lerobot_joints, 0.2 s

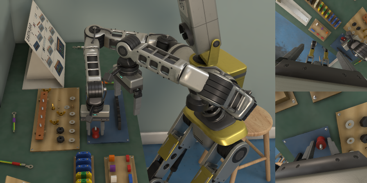R joints 97 43 -108 110 -90 76 6, 412 -163 24, 0 0 -100, 87 -50 0, 42. L joints 132 19 -101 85 -51 97 -115, 401 46 311, 0 0 -100, 0 -100 0, 110. Torso joints 337. Base. Camera 999 986 1152, -46 -67 -58, -84 54 4
{"right_j1.pos": 96.6, "right_j2.pos": 42.8, "right_j3.pos": -108.1, "right_j4.pos": 109.7, "right_j5.pos": -89.9, "right_j6.pos": 75.5, "right_j7.pos": 6.1, "right_grip.pos": 38, "left_j1.pos": 131.8, "left_j2.pos": 18.5, "left_j3.pos": -100.9, "left_j4.pos": 85.3, "left_j5.pos": -51.0, "left_j6.pos": 96.8, "left_j7.pos": -114.7, "left_grip.pos": 100, "t1.pos": 336.6, "forward.pos": 0.0, "left.pos": 0.0, "turn_left.pos": 0.0}

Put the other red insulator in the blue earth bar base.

{"right_j1.pos": 96.7, "right_j2.pos": 42.7, "right_j3.pos": -108.1, "right_j4.pos": 109.8, "right_j5.pos": -90.1, "right_j6.pos": 75.7, "right_j7.pos": 6.3, "right_grip.pos": 38, "left_j1.pos": 131.8, "left_j2.pos": 18.5, "left_j3.pos": -100.9, "left_j4.pos": 85.3, "left_j5.pos": -51.0, "left_j6.pos": 96.8, "left_j7.pos": -114.7, "left_grip.pos": 100, "t1.pos": 336.6, "forward.pos": 0.0, "left.pos": 0.0, "turn_left.pos": 0.0}
